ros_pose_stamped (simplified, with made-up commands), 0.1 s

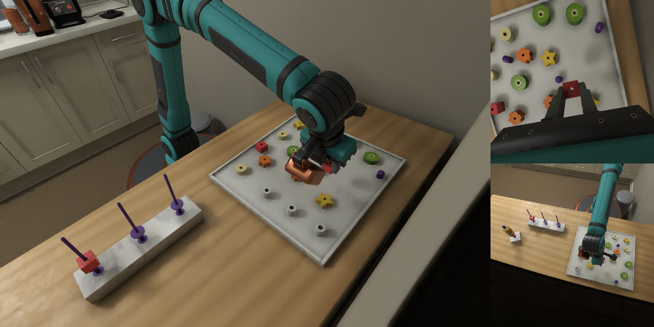R 738 120 84, -2 35 -94, 100 7 1, 26. Camera 975 -306 540, -58 42 -70, 63 77 -6
pose: {position: {x: 0.7383, y: 0.1195, z: 0.0841}, orientation: {x: -0.672, y: -0.719, z: -0.122, w: 0.127}}
gripper: {position: 0.0265}

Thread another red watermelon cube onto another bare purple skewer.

pose: {position: {x: 0.7153, y: 0.0650, z: 0.1046}, orientation: {x: -0.747, y: -0.642, z: -0.133, w: 0.112}}
gripper: {position: 0.0247}
